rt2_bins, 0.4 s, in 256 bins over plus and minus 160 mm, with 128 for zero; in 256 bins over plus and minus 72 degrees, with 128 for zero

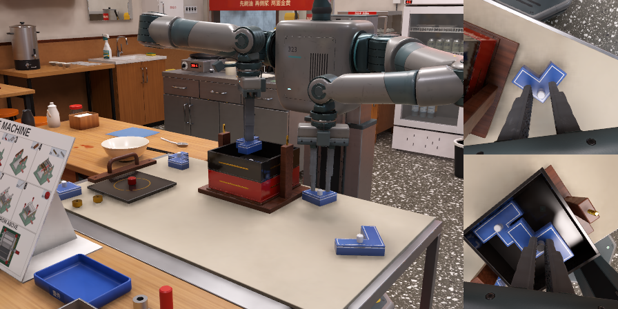R 472 22 173, 0 0 -100, -71 -70 0, 13. L 426 227 57, 0 0 -100, -51 86 0, 27. Base. Camera 1533 827 517, -74 -61 -29, -63 78 -1

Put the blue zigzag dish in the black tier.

0 129 129 100 128 128 128 255 128 128 124 128 128 128 202 128 128 128
